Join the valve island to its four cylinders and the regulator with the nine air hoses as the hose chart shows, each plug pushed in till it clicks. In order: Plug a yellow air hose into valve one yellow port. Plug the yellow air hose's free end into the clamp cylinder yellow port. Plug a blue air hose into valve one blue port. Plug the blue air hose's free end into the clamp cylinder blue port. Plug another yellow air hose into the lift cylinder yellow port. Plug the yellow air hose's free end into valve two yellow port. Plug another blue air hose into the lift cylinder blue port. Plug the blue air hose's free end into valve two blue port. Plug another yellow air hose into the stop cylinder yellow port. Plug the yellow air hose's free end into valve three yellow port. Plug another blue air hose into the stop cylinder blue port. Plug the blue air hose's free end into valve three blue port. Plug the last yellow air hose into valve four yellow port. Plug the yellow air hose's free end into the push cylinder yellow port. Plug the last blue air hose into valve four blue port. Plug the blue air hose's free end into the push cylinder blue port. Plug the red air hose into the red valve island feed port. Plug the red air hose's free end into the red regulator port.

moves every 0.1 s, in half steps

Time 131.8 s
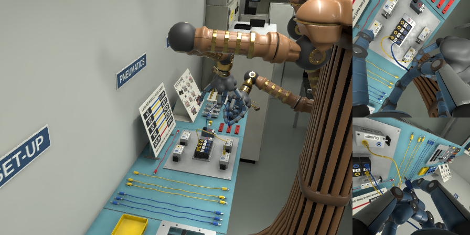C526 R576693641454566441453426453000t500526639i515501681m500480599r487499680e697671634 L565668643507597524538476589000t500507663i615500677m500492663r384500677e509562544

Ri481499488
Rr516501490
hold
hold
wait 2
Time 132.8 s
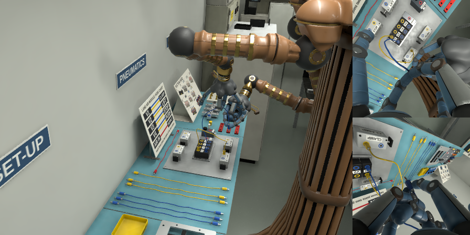C526 R577699642453565440457424452000t500526639i514501680m500480599r487499679e699670633 L565676643507597523537476590000t500507663i615500677m500492663r384500677e509566545

R508572502502492515500 L502580496500496500500
R503584501501494513500 L499590494500496500500
R499592498500496512500e499500494 L493598493502496499500
R490590495501496509500 L488594491
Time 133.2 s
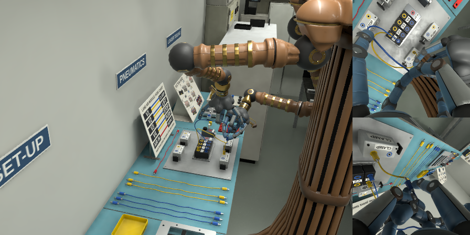C526 R576718642450560437467420450000t500526640i514501680m500480598r487499679e701669632 L564696642507597523535476591000t500507663i615500677m500492663r384500677e510581546

R483584492 L481586488e507550496
R485572491 L484574489
R491562494 L492562491
R499548494 L497548492
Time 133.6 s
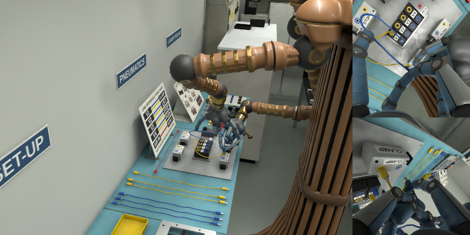C526 R573734640450559437468420450000t500526639i514501680m500480599r487499679e698671634 L561712640507597524535475591000t500507663i615500677m500492663r384500677e511591546

R501536494 L499536494
R500518496 L500520496
R501506497
hold
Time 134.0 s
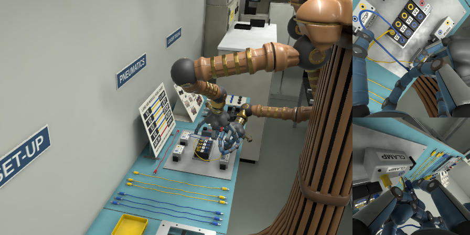C526 R573738640450560437468420449000t500526639i514501680m500480598r487499679e697671634 L561716640507597524535475590000t500507663i615500677m500492663r384500677e512595545

hold
hold
hold
R500502500502500499500 L502502499
R500506500504500500500 L502508499
